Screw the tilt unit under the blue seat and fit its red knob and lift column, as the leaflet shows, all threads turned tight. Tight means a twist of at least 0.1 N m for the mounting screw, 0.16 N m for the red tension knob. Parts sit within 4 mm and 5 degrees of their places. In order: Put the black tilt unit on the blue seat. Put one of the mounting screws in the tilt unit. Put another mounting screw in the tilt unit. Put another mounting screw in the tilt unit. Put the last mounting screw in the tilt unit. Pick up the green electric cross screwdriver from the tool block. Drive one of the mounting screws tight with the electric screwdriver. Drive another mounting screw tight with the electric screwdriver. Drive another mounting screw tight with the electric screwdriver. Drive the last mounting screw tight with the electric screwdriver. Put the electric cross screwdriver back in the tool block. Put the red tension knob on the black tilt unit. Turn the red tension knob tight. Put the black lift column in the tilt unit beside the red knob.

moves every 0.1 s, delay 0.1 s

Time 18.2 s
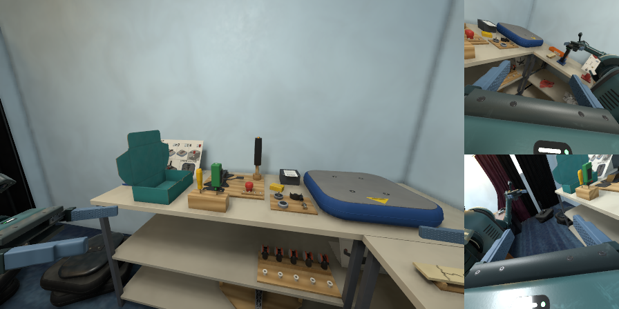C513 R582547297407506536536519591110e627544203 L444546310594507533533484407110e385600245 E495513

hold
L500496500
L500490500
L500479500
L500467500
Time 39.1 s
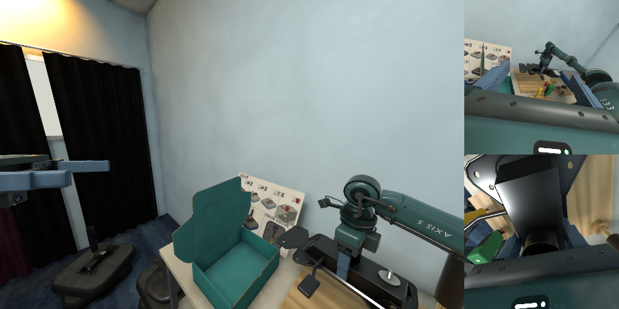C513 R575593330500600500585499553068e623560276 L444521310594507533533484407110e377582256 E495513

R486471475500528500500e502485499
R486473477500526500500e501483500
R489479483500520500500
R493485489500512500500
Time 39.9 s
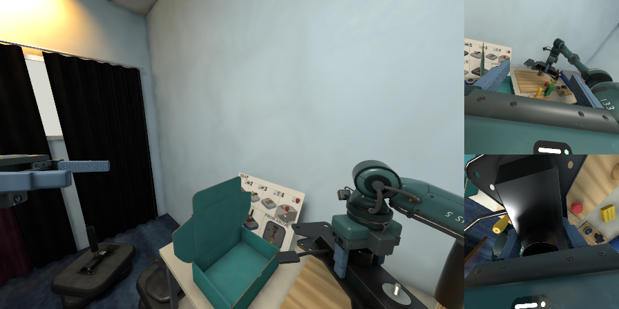C513 R569582318501600500600499507068e624553275 L444521310594507533533484407110e377581256 E495513

R499494500
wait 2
R499494499
R498494499
hold
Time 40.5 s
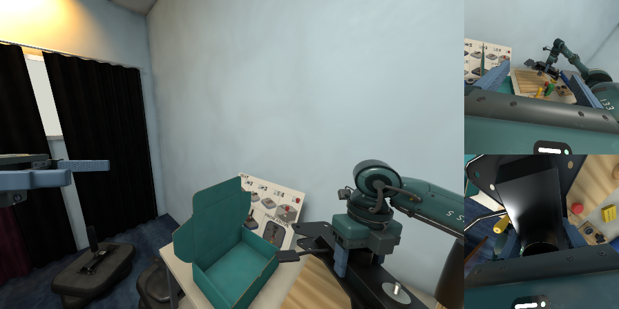C513 R568582318500600500600500507068e624553275 L444521310594507533533484407110e377581256 E495513

R499494499
hold
hold
B499499496
B494496485
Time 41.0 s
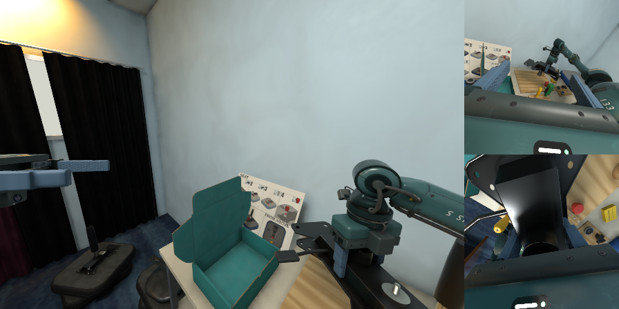C513 R568582318500600500600500507068e624553275 L444521310594507533533484407110e377581256 E495513

B488492469
B482489453
B478486442
B475484435
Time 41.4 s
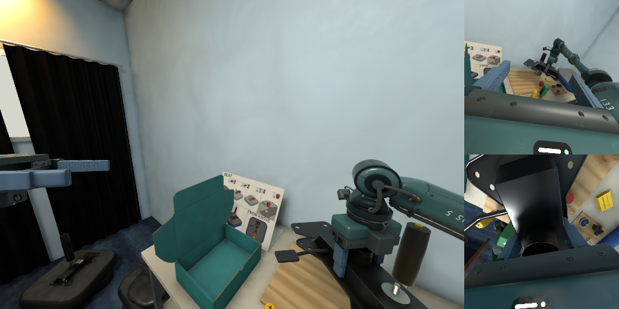C513 R568582318500600500600500507068e622553279 L444521310594507533533484407110e376581254 E495513

B474484432
B475485434
B478486441
B482488452
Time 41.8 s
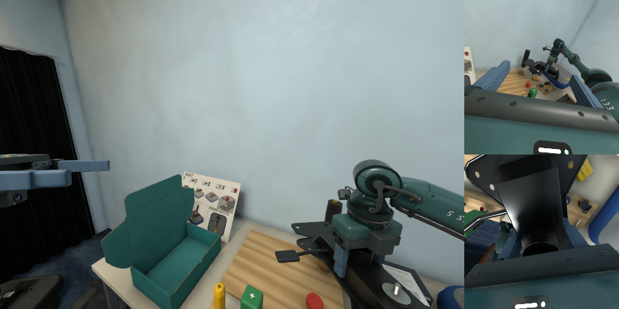C513 R568582318500600500600500507068e621553279 L444521310594507533533484407110e375582255 E495513

B487492465
B493496481
B498497491
B500494486
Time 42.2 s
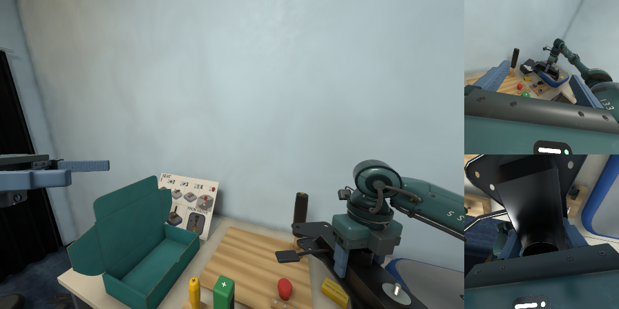C513 R568582318500600500600500507068e624553275 L444521310594507533533485407110e377582257 E495513

B499487470
B496480453
B494475441
B494473434
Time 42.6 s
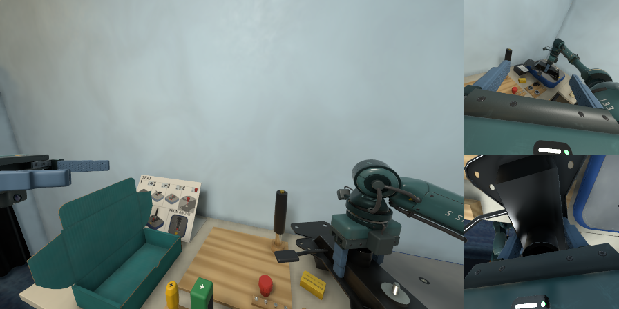C513 R568582318500600500600500507068e621553278 L444521310594507533533484407110e375581253 E495513

B494472432
B494472434
B494475440
B495480451
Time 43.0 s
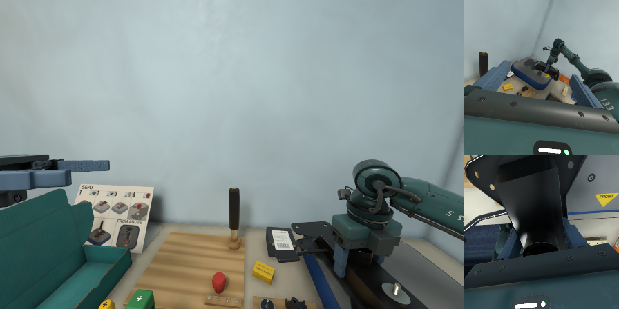C513 R568582318500600500600500507068e621553278 L444521310594507533533484407110e375581253 E495513

B497486465
B499492481
hold
hold
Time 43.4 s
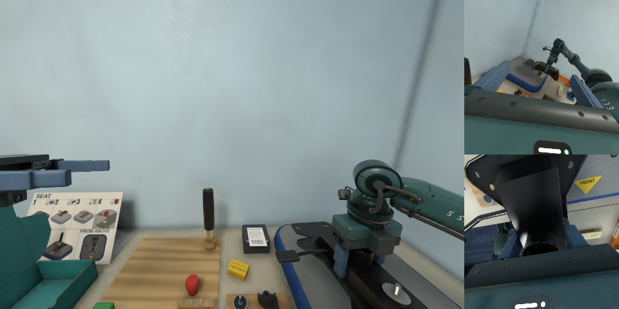C513 R568582318500600500600500507068e624553275 L444521310594507533533484407110e377581256 E495513

hold
hold
hold
E499502
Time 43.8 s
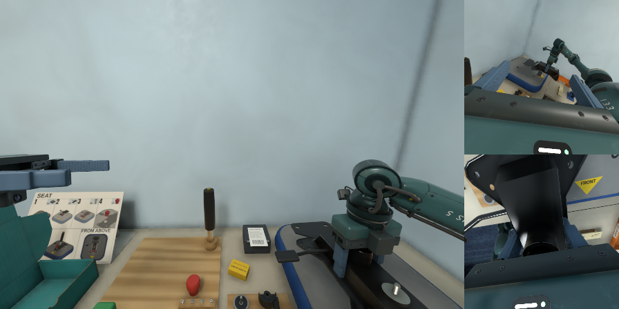C513 R568582318500600500600500507068e624553275 L444521310594507533533484407110e377581256 E495513

E488519
E471547
E454576
E445589
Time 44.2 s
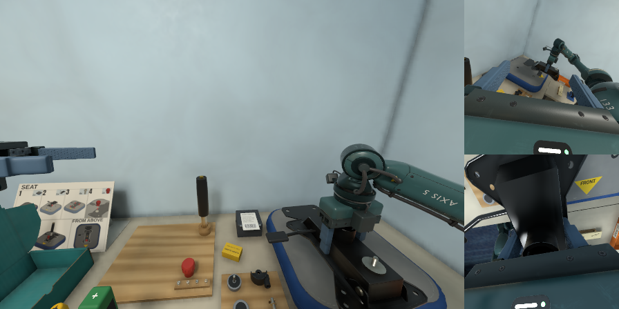C520 R562579322500600500599500514068e620550283 L438518306592507539540484410110e376579248 E491520

E450581
E467554
hold
hold
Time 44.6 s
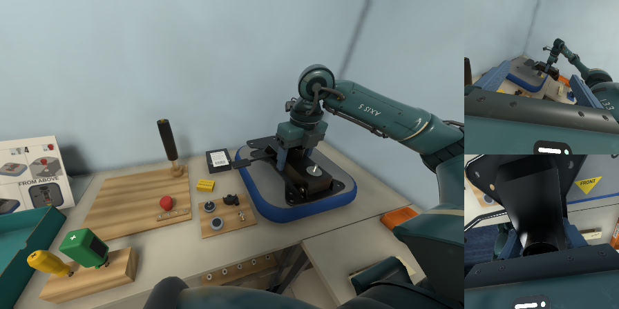C538 R542572334500600500595500532068e607543307 L424511294582507556557484419110e374572225 E480538

hold
hold
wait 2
R501496502501500498500
R504499507502500495500e497496504
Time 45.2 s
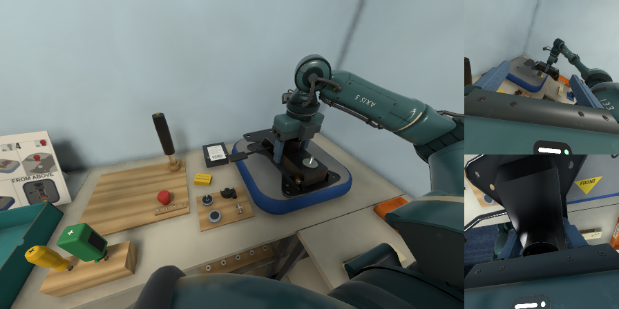C539 R541571335500600500594500534068e606542308 L423511293582507557557484420110e374571224 E479539

R507502513503500491500e495494505 Le500500500
R510504518505500488500e493493506
R513508524507500484500e489491509
R516511529507500482500e488490510
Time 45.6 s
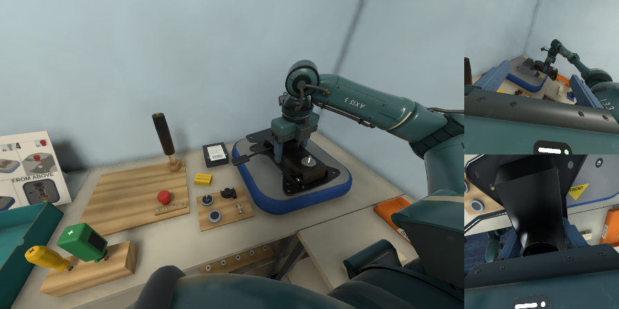C539 R544575340513599505593486533068e604541310 L423511293582507557557484420110e374571224 E479539

R517513533506500484500e490489508
R518515536505501488500e490487507
R518516537503501493500e493494505
R517517538502501497500e493501505
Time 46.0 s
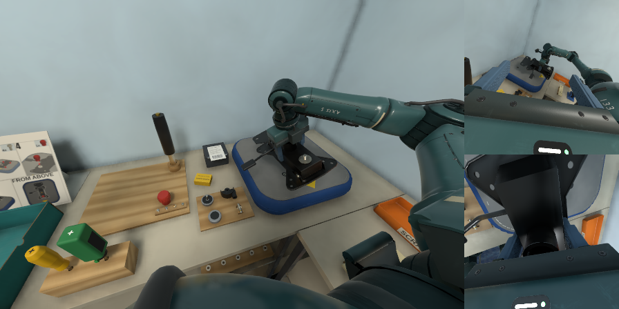C539 R552583355535593513587462531068e599537314 L423511293582507557558484420110e374571223 E479539

R515520537501501501500e495506504
R514520536500501504500e495507504
R513521533499501508500e496506503
R510521531497501512500e497509503
